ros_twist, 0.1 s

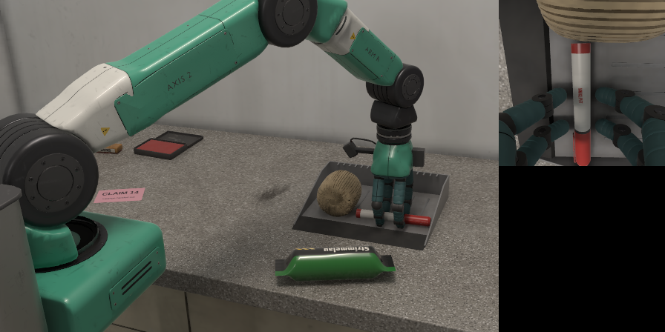R 602 -299 19, 0 0 -100, 100 5 0, 28, tips 19 -22 146, 18 21 146, -18 22 146, -18 -22 146. Camera -531 -587 637, 82 41 -40, 42 -90 -7

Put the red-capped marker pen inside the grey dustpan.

twist: {linear: {x: -0.001, y: 0.000, z: 0.133}, angular: {x: 0.00, y: 0.00, z: 0.00}}
gripper: {position: 0.072}
thumb: {thumb_x: 0.000, thumb_y: -0.161, thumb_z: -0.016}
index: {index_x: 0.000, index_y: 0.154, index_z: -0.007}
middle: {middle_x: 0.000, middle_y: 0.115, middle_z: -0.006}
ring: {ring_x: 0.000, ring_y: -0.159, ring_z: -0.017}
